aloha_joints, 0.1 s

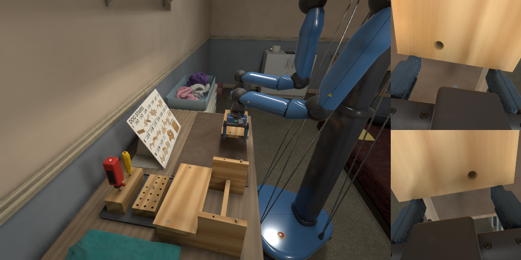R joints 23 -12 106 -1 -94 -101, 339 -331 117, -1 -2 -100, 98 -21 0, 94. L joints -35 7 85 -1 -93 -67, 408 -11 116, 0 2 -100, -98 21 0, 94. Torso joints 834. Base. Camera 616 846 681, -1 -85 -52, -100 1 0
[-0.615, 0.123, 1.490, -0.019, -1.624, -1.169, 1.00, 0.404, -0.201, 1.842, -0.020, -1.641, -1.762, 1.00, 0.834, 0.000, 0.000, 0.000]

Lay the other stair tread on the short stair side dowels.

[-0.521, 0.092, 1.596, -0.003, -1.696, -1.271, 1.00, 0.258, -0.216, 1.916, 0.005, -1.702, -1.617, 1.00, 0.834, 0.000, 0.000, 0.000]
